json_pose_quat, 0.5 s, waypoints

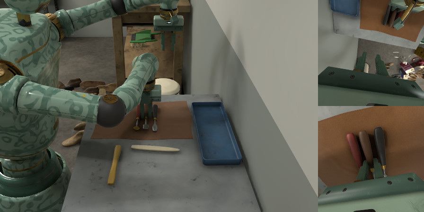R 506 24 18, 0 1 -100, 100 2 0, 16. L 587 207 218, 0 -1 -100, -100 -1 0, 27. Base. Camera 568 -981 704, -1 84 -54, 100 2 0
{"right": {"position": [0.506, 0.024, 0.018], "rotation": [0.003, -0.701, -0.713, -0.002], "gripper": 0.016}, "left": {"position": [0.587, 0.207, 0.218], "rotation": [0.003, 0.711, -0.703, 0.005], "gripper": 0.027}, "base": [0.000, 0.000, 0.000]}

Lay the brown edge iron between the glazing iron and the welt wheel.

{"right": {"position": [0.506, 0.023, 0.016], "gripper": 0.031}}
